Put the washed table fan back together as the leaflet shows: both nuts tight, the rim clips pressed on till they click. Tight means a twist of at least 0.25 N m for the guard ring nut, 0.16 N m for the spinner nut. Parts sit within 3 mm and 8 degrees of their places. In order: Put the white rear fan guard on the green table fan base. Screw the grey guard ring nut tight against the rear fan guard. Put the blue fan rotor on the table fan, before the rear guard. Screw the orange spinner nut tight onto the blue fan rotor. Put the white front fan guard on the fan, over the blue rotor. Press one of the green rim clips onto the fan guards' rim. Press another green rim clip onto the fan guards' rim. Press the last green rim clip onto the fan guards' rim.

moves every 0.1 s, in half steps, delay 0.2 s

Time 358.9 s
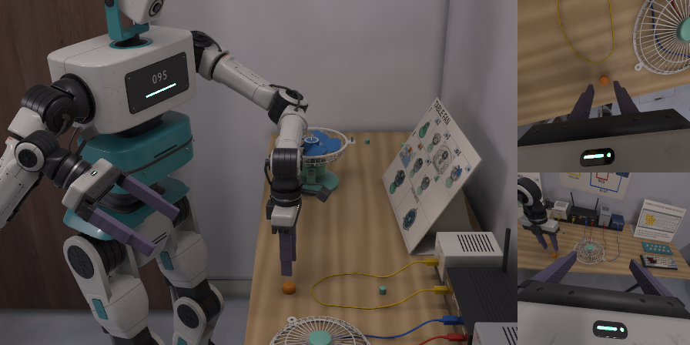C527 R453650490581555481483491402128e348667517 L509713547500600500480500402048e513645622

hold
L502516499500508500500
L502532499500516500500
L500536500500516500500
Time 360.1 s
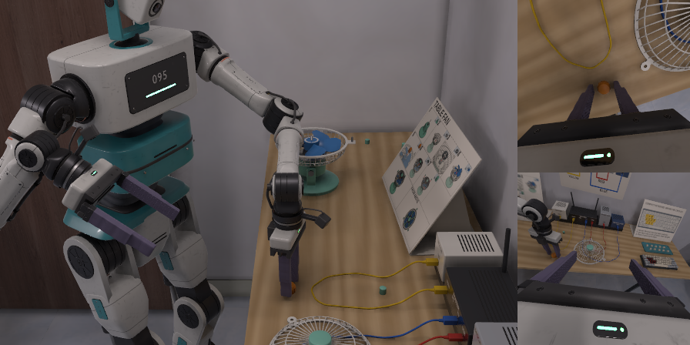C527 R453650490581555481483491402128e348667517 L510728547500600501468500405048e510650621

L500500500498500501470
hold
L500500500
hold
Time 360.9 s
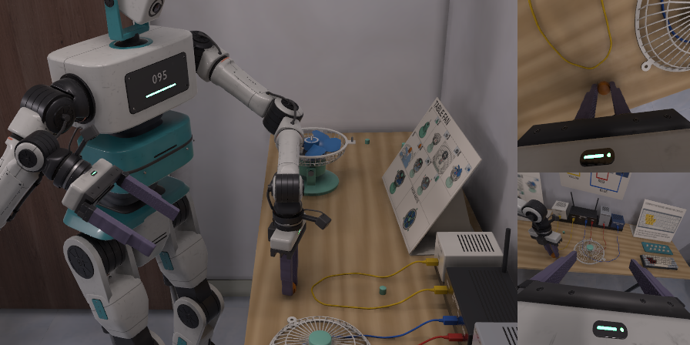C527 R453650490581555481483491402128e348667517 L510729547499600500468500405029e510650621

hold
hold
L499500498
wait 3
L500478500
L500454500
L500438500
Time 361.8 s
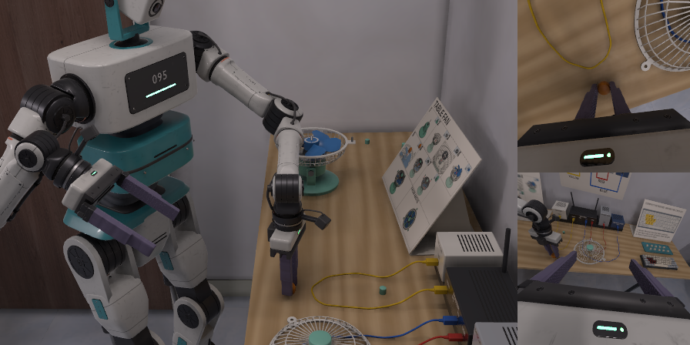C527 R453650490581555481483491402128e348667517 L509728547499600500468500405029e510650621

L500428500
L500416500
L500408500
L499402498
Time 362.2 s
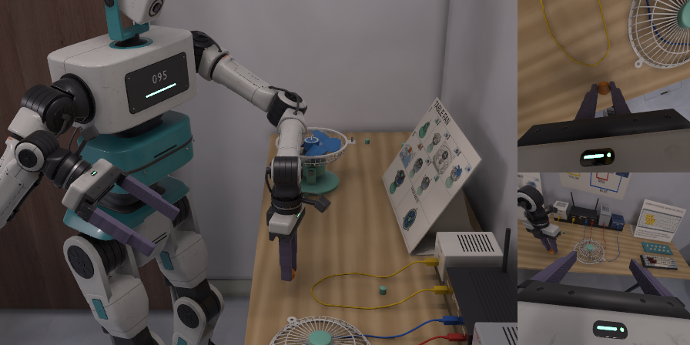C527 R453650490581555481483491402128e348667517 L510713547500600499468499405029e514643622

L500402500
L500408500
L500416500
L500432500
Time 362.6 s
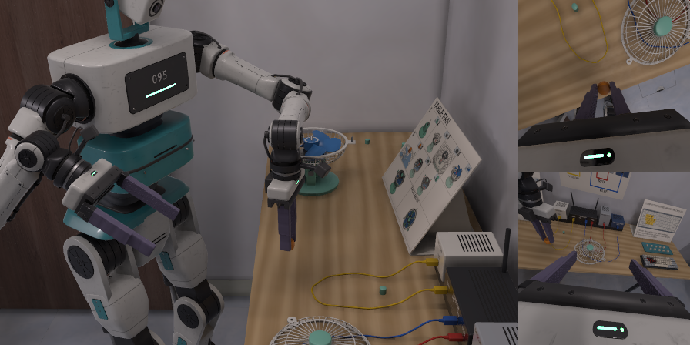C527 R453650490581555481483491402128e348667517 L510692547500600499468499405029e517633621

L500452500e505462496
L500476500e504472499
hold
hold
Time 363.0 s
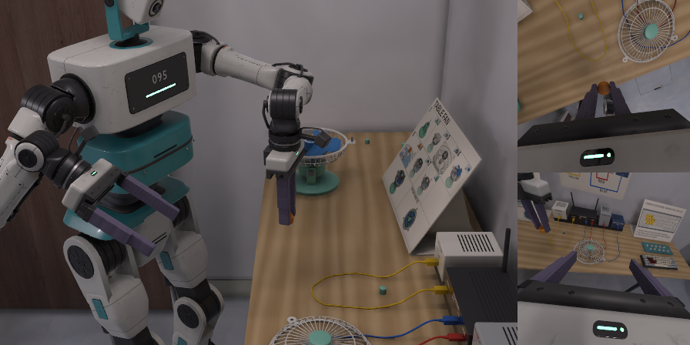C527 R453650490581555481483491402128e348667517 L510679547500600500468500405029e518626620

hold
hold
B500500506
B501500517
B502500529
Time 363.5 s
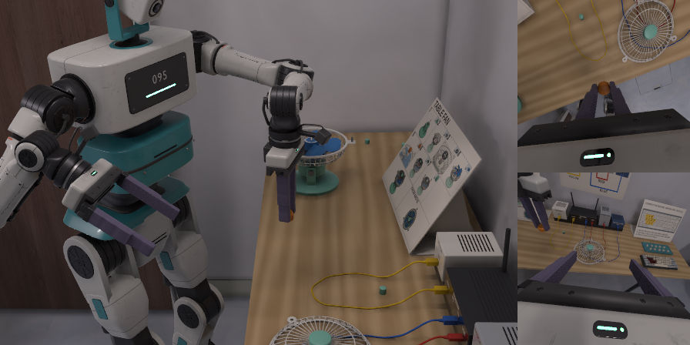C527 R453650490581555481483491402128e348667516 L510679547499600500468500405029e518626621

R503500500 L501500502 B502500540
L501500502 B502500550
R501500502 B503500558
R501500502 L501500502 B503500565
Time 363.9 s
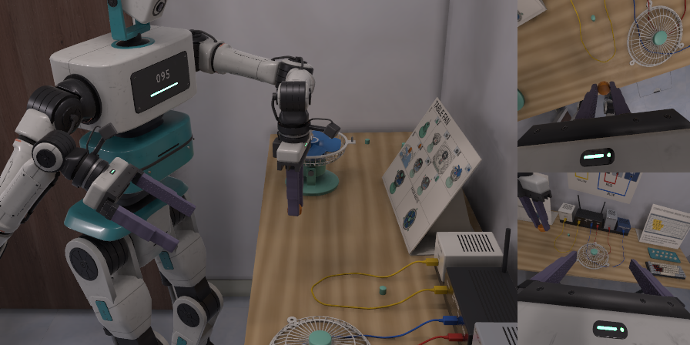C527 R467650495583555490493492401128e362667509 L517679557499600500478500402029e518626633

B503500571
B503501575
B504501576
R501500502 B504500575
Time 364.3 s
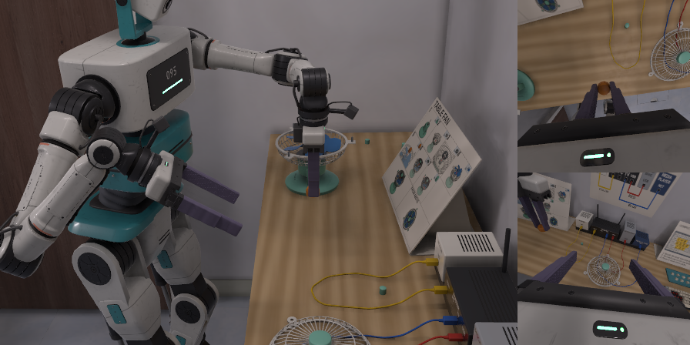C527 R492650509583555507514492401128e387667501 L529679580499600499498499400029e514626656

B504500573
B503500570
B503500564
B503500556
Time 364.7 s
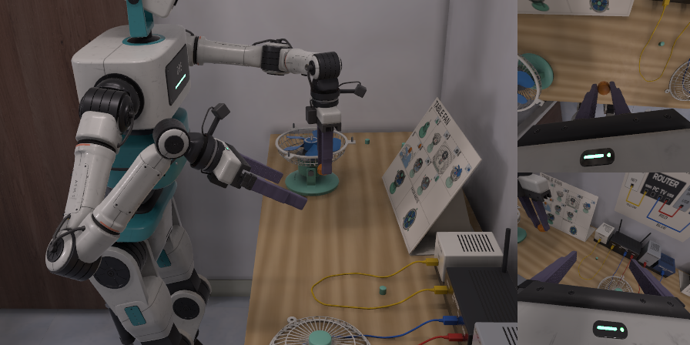C527 R517651530579555526536492407128e416667498 L536679608499600499521499402029e504626678

R499500498 B502500547
B501500537
L499500498 B501500526
R498500497 B501500514
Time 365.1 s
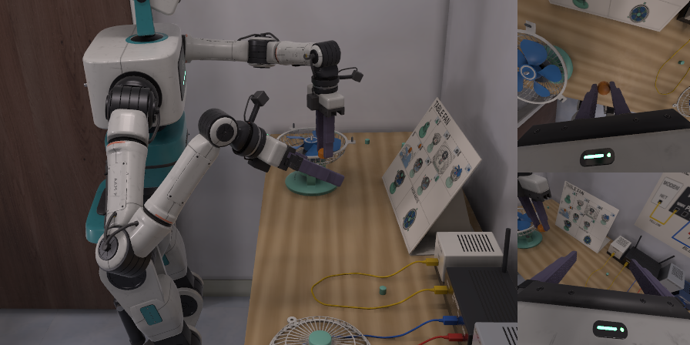C527 R531650549574555538551491414128e435667500 L537679628500600499537499407029e495626691

R499500496 L500500497
hold
hold
hold
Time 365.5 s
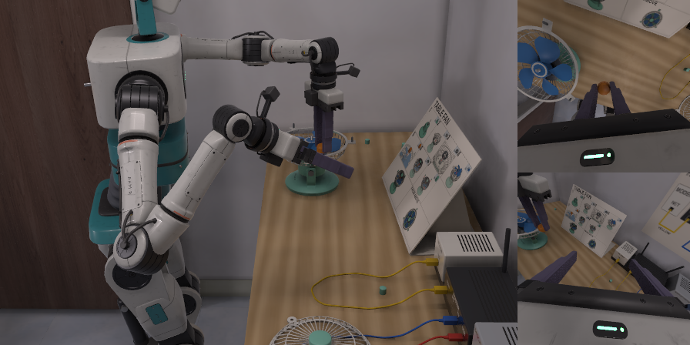C527 R533650553573555541554491416128e438667501 L537679633500600499540499409029e494626692

hold
L497502517500492500500
L496504535500484500500
L495506554500478500500e488496554
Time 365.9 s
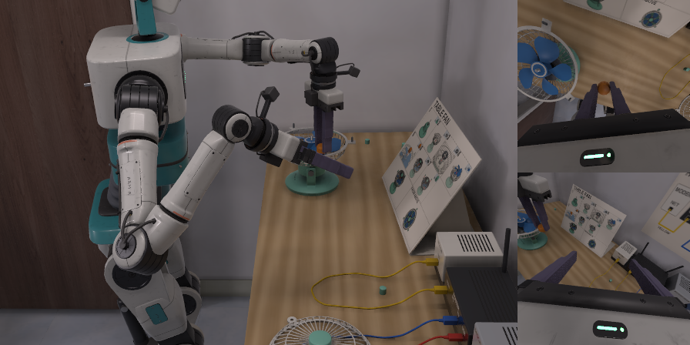C527 R533650553573555541554492416128e437667501 L537679634500600500542500409029e493626694

L494506566500472500500e485488564
L492506573498468501500
L492508576500466503500
L493508575501466502500
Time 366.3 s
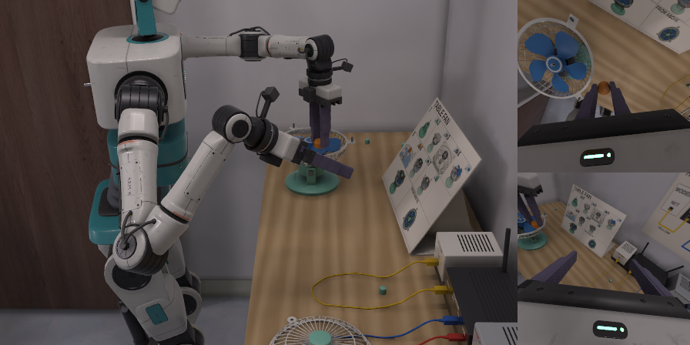C527 R533650553573555541554492416128e438667501 L535680648500600499560499420029e490625707

L493508575501466502500
L492508576500468500500
L492508576500468500500
L494506572501468502500
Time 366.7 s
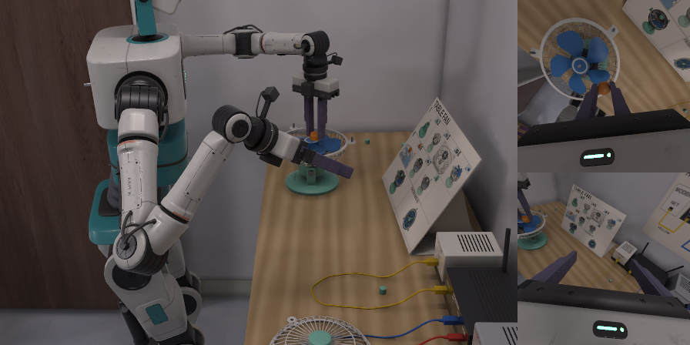C527 R533650553573555541554492416128e438667501 L533682664500600499579499438029e483627720

L493506565501472502500
L494506549500478500500
L498504534500484500500
L499502518
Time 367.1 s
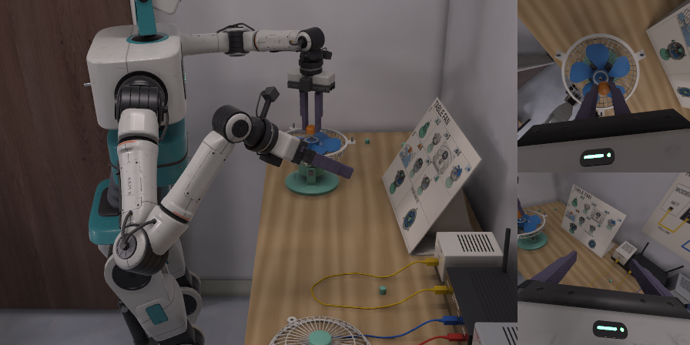C527 R533650553573555541554492416128e438667501 L532683678500600499590499456029e476628729

hold
hold
L503510498
L506522495
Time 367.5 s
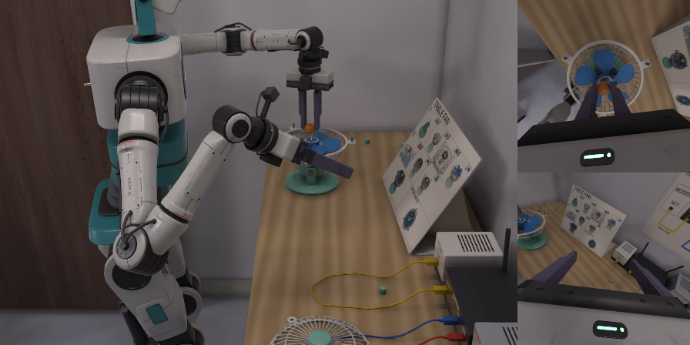C527 R533650553573555541554492416128e438667501 L531684681500600499591499459029e475628730

L505522496
L500518497
L499514498
L500514500
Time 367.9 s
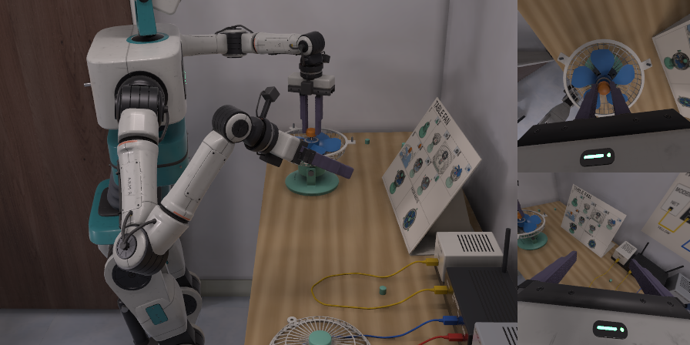C527 R533650553573555541554491416128e438667501 L532688680500600499591500459029e476630729

hold
hold
hold
L499500498500548500500
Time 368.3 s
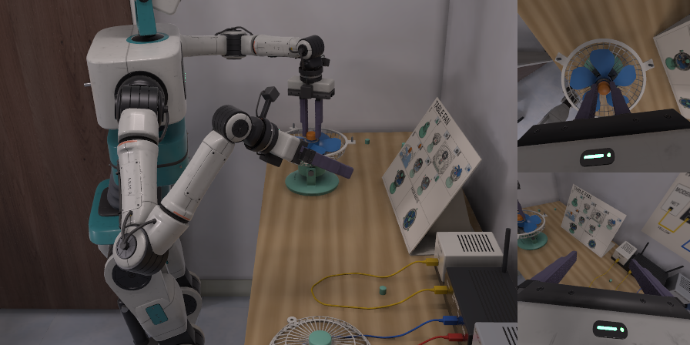C527 R533650553573555541554491416128e438667501 L532690680500600499591499459029e475631729

L499500498500596500500
L499500498500614500500
L499500498500616500500
L499500498500616500500
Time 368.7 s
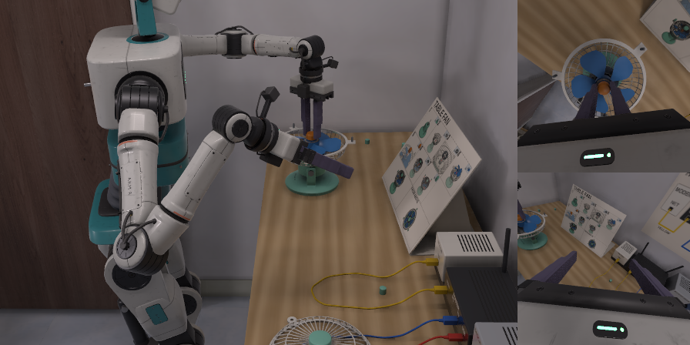C527 R533650553573555541554491416128e438667501 L532690680500600499554499416029e476630729

L497500500499616498500
L497500500499616498500
L496500501500614500500
L497500502500614500500
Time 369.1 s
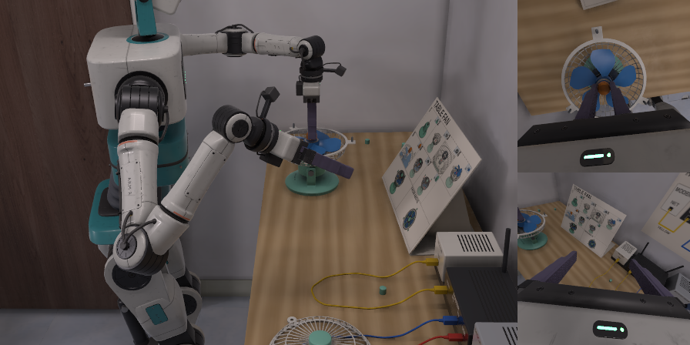C527 R533650553573555541554492416128e438667501 L533690679500600499470499405029e476628729

L497500502500616500500
L497500502500616500500
L498500504502614499500
L498500504502614499500
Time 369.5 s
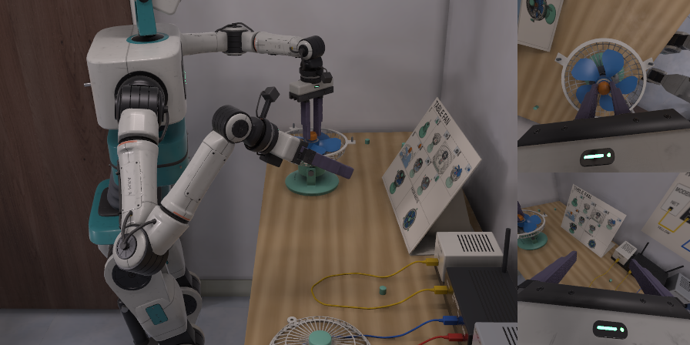C527 R533650553573555541554492416128e438667501 L532690679500600499407499462029e476627729

L499500506500616497500
L499500506500616497500
L499500506500614497500
L502500506500614497500
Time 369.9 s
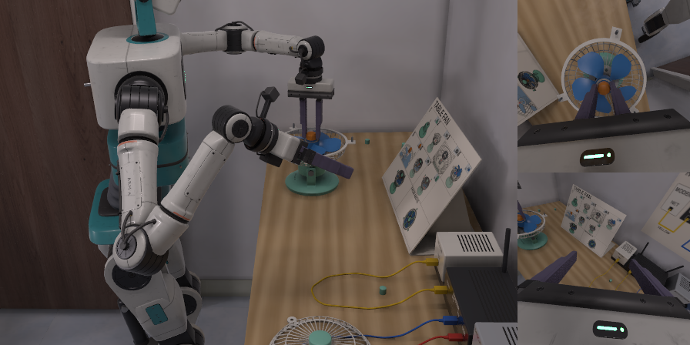C527 R533650553573555541554492416128e438667501 L532690679500600499412500547029e476626730

L502500506500616497500
L502500506500616497500
L504500505500614497500
L504500505500614497500e498488504
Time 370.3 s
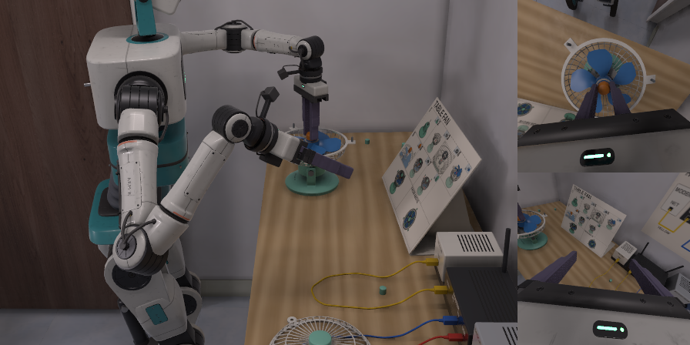C527 R533650553573555541554491416128e438667501 L531690679499600499480501598029e476625730

L505500504500608497515
L504500502500566497510
L504500502499522498500
L504500502499504498500
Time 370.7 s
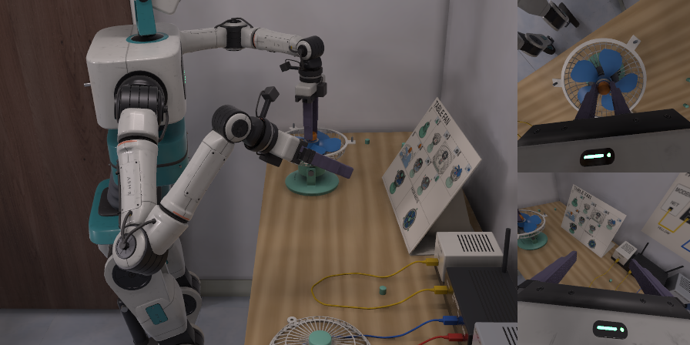C527 R533650553573555541554491416128e438667501 L532690680500600499549501587029e476624730

hold
hold
hold
hold
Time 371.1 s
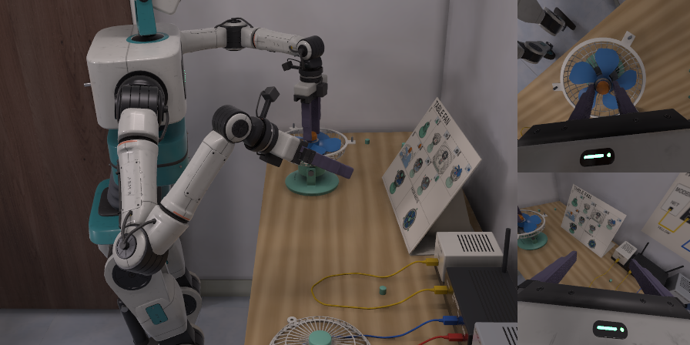C527 R533650553573555541554491416128e438667501 L532690680500600499551501586044e476624730

hold
hold
L500500500500492500500
L500500500500452500500
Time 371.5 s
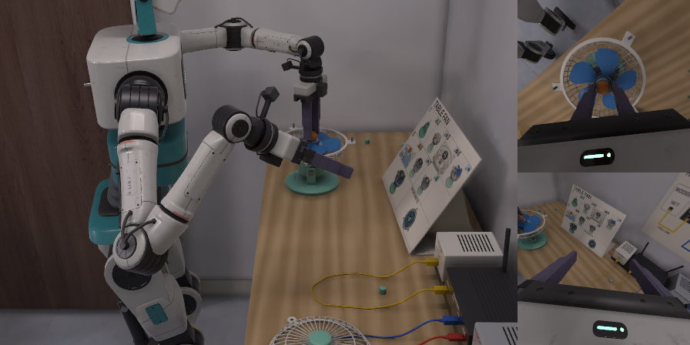C527 R533650553573555541554491416128e438667501 L532690680500600499551501586039e476624730

L500500500501408502500
L500500500501388502500
L500500500500386500500
L500500500500386500500
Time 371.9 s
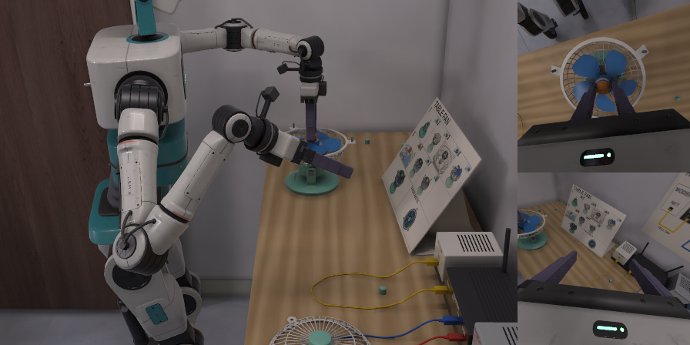C527 R533650553573555541554491416128e438667501 L532690680500600500495500600039e476624730

L500500500498386501500
L499500498498386501500
L500500500500386500500
L500500500500386500500
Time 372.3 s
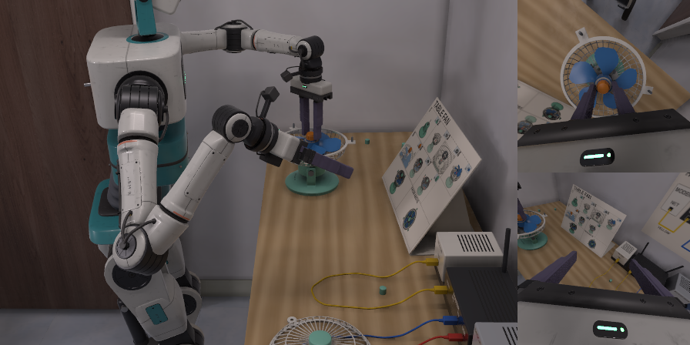C527 R533650553573555541554491416128e438667501 L532690680500600499420501560039e476626730

L500500500498386501500
L500500500500386503500
L500500500500386503500
L500500500500386500500e500500500
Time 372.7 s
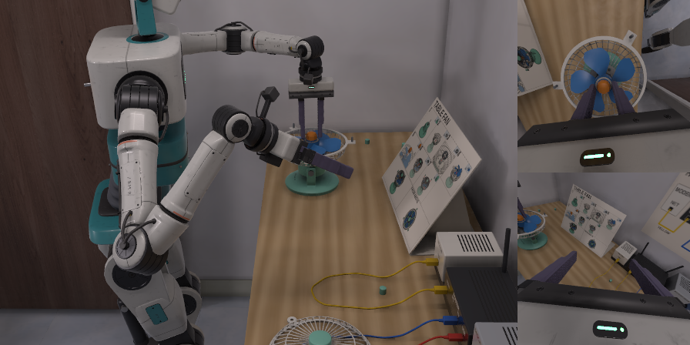C527 R533650553573555541554491416128e438667501 L532690680500600499402499478039e476627730

L500500500500386500500
L500500500500386500500
L500502500501384502500
L502500499500386500500
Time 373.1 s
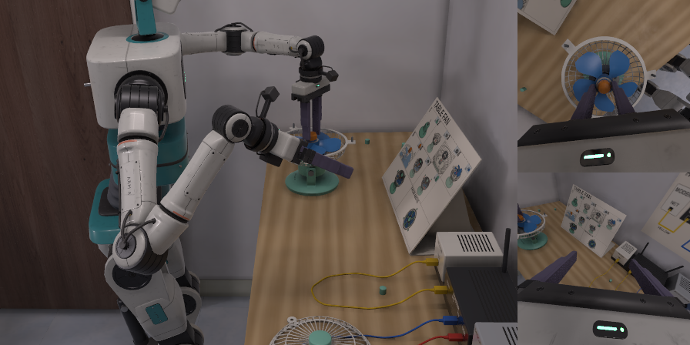C527 R533650553573555541554491416128e437667501 L532690680500600499454499411039e475628730

L502500499500386500500
L498500501498386501500
L500500500498386501500
L500500500501386502500
